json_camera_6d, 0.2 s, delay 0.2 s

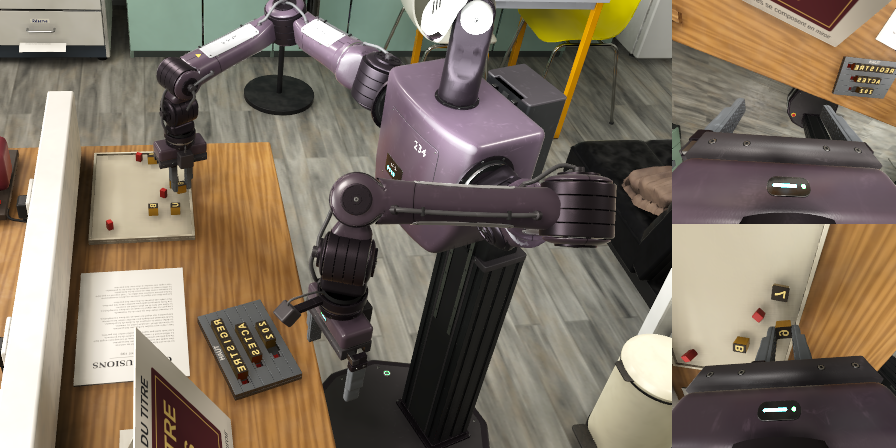R -362 -93 1864, -10 76 64, 88 -23 42, 21. L -6 202 1169, -10 76 64, -45 -61 65, 110. Base. Camera 2029, 10 -76 -64
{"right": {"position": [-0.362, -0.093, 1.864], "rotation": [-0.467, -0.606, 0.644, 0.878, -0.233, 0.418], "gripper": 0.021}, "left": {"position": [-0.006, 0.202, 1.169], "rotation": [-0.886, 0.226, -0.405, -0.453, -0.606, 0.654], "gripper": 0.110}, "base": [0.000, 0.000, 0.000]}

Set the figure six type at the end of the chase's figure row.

{"right": {"position": [-0.339, -0.081, 1.821], "rotation": [-0.467, -0.606, 0.644, 0.879, -0.234, 0.416], "gripper": 0.000}, "left": {"position": [-0.005, 0.202, 1.169], "rotation": [-0.886, 0.226, -0.405, -0.453, -0.606, 0.653], "gripper": 0.110}, "base": [0.000, 0.000, 0.000]}
